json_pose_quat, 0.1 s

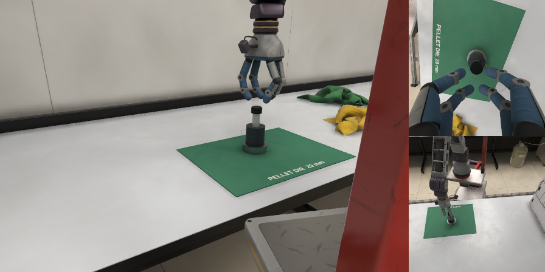R 802 49 149, 0 0 -100, 82 57 0, 36, tips 18 -27 146, 18 25 147, -18 11 146, -18 -14 146. Base. Camera 113 318 298, 93 -16 -34, -17 -99 0
{"arm": {"position": [0.802, 0.049, 0.149], "rotation": [0.001, 0.462, 0.887, 0.002], "gripper": 0.036, "thumb": [0.018, -0.027, 0.146], "index": [0.018, 0.025, 0.147], "middle": [-0.018, 0.011, 0.146], "ring": [-0.018, -0.014, 0.146]}, "base": [0.000, 0.000, 0.000]}

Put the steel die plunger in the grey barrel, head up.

{"arm": {"position": [0.795, 0.058, 0.189], "rotation": [0.000, 0.462, 0.887, 0.001], "gripper": 0.056, "thumb": [0.018, -0.038, 0.146], "index": [0.018, 0.037, 0.147], "middle": [-0.018, 0.034, 0.146], "ring": [-0.018, -0.033, 0.146]}}
